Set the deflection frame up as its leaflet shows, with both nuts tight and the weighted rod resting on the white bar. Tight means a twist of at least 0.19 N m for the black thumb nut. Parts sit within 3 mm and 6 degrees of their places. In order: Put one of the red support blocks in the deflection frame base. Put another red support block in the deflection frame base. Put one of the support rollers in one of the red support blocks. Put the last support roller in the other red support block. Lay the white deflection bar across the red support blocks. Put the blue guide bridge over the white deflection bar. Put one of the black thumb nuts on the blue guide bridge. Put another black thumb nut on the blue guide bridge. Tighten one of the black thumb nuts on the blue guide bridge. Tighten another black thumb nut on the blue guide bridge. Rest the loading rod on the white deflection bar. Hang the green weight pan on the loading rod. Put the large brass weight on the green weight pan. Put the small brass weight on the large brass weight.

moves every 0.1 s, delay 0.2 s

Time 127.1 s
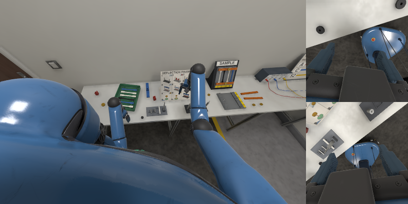C557 R564657367500600500591500459094e559623291 L441694337499600500591501459094e458654261 E524557

hold
B501501502
B505504507
B510508513
L499501502 B514512519
B518516525
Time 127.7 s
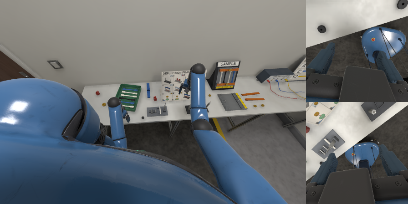C557 R564656367500600500591500459094e559623293 L441694338499600500591501459094e457654263 E524557

R498501503 B523520530
B526523535
B528525539
B530527543
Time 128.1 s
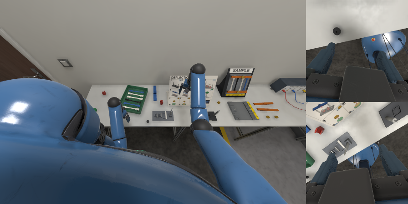C557 R564657367500600500591500459094e561623288 L441694337499600500591501459094e459654260 E524557

B532529545
B533530546
B534530547
B533530546
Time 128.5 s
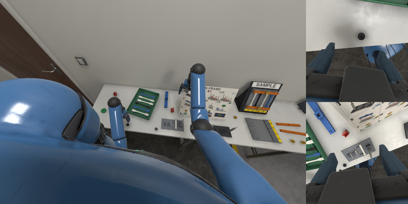C557 R564657367500600500591500459094e561623288 L441694337499600500591501459094e459654260 E524557

B532529544
B530527542
B528525540
B525523535
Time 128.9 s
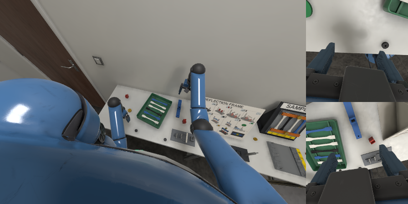C557 R564657367500600500591500459094e559623290 L442694337499600500591500459094e458654261 E524557

B522519530
B518515525
B514512520
B509508513
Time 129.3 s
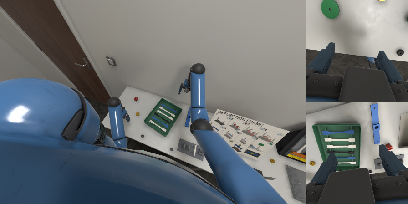C557 R564657367500600500591500459094e561623289 L442695337500600500591500459094e459654260 E524557

B505504506
hold
hold
hold
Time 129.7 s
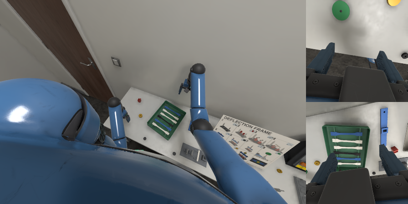C557 R564657367500600500591500459094e560623291 L442694337500600500591500459094e458654261 E524557

hold
hold
hold
E490499
